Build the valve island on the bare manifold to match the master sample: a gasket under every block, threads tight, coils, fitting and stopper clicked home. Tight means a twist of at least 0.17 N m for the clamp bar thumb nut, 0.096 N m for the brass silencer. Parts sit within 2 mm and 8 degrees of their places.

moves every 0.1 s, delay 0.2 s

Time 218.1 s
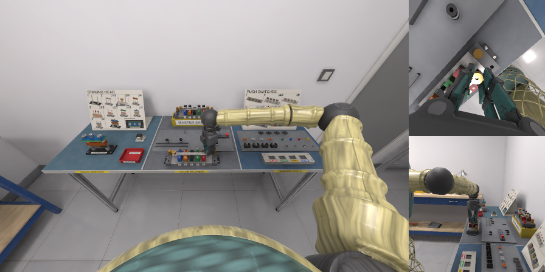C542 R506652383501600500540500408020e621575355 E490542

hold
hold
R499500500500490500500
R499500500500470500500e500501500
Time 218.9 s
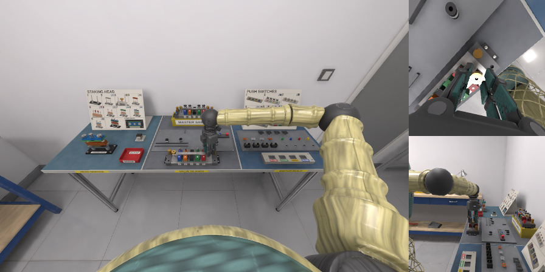C542 R506652383500600500556500417028e621575355 E490542

R499500500500449500500e500499500
R500499500500449499500e501500500
R500500499500449499500
R499500500500449500500e500499500
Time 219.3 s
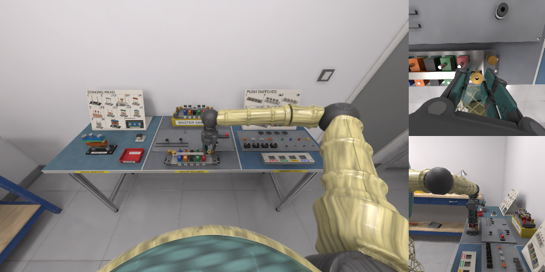C542 R506653383500600500598500480028e621575355 E490542

R499499500500449500500
R500500500500449499500e501500500
R500499500500449499500
R499500499500449500500e500500500
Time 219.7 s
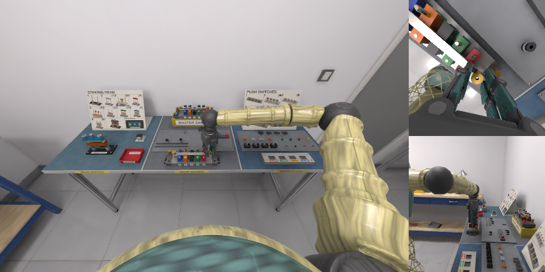C542 R506653383500600500589500545028e621574355 E490542

R499500499500449500500e502501499
R500500500500450500500e499501500
R500499500500449499500e501499500
R500498500501449499500
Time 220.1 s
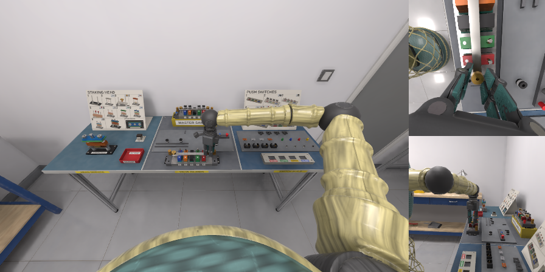C542 R506652382500600500525500597028e621574355 E490542

R499500499500449500500e500499500
R499500500500449500500e499502500
R500500500500449500500e499501500
R500500500500449499500
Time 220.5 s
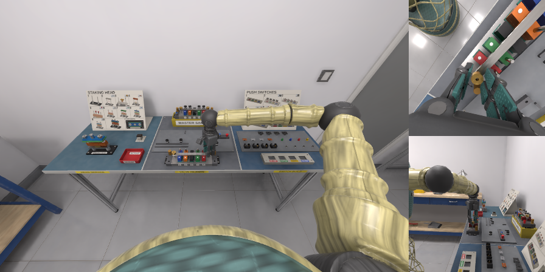C542 R506653383500600500450500587028e621574355 E490542

R500499500500449499500e501498500
R499500500500449500500
R500500500500449500500e502501499
R500500500500450500500
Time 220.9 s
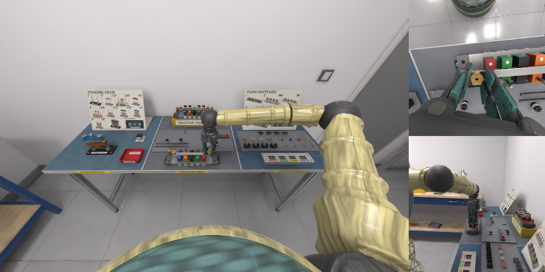C542 R506653383500600500407500537028e620573355 E490542

R500500499500449500500e499501500
R499499500500449499500e501500500
R499500499500449499500
R499500500500449500500e500499500
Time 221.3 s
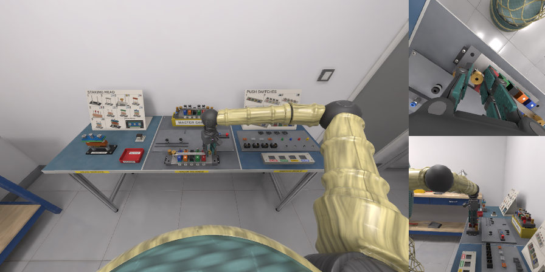C542 R506653383500600500407500462028e620573355 E490542

R499499500500461500500
R500500500500481500500
hold
hold
